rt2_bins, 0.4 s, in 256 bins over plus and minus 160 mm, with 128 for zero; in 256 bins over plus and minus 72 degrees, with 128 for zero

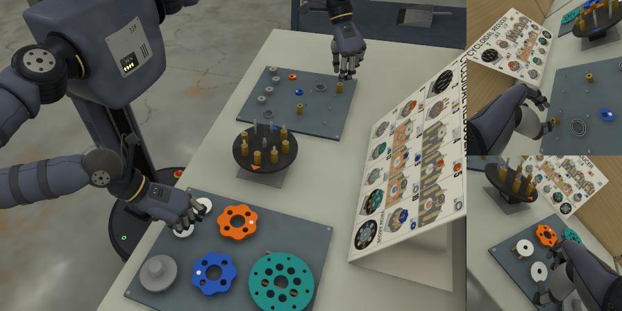R 449 -285 33, 0 0 -100, 90 43 0, 32, tips 15 15 108, 16 79 109, 6 43 75, -10 40 66, -22 39 60. L 586 317 74, 0 -1 -100, -72 70 -1, 26, tips 15 -27 124, 23 -67 125, 7 -67 125, -10 -40 66, -22 -39 59. Base. Camera 830 -571 707, -41 55 -73, 85 51 -9

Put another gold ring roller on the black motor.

0 128 128 128 128 128 128 170 128 128 128 128 128 128 128 128 128 128 128 128 128 128 128 129 134 114 129 128 135 187 128 128 128 128 128 128 128 128 128 128 128 128 128 128 128 128 128 128
